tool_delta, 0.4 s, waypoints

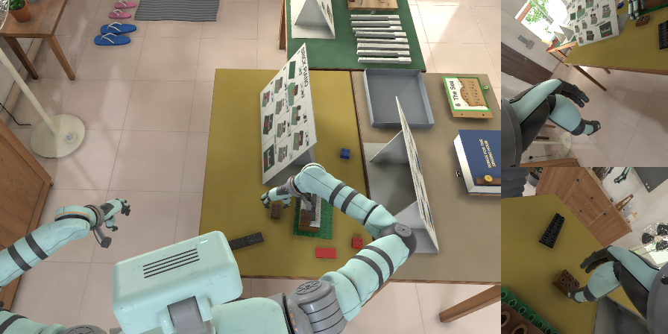R 85 1179 563, 0 100 0, -100 0 9, 44, tips 13 11 105, 18 68 105, 3 68 105. L -370 1055 458, 0 100 0, -40 0 -92, 39, tips 12 -13 104, 18 -65 105, 3 -65 105. Base. Camera 2014, 0 86 52, 100 0 0

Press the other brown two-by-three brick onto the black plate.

R502498513500500500499t500501500i500501500m500501500 L500500500500500500501t500500500i500499500m500499500 B500499500
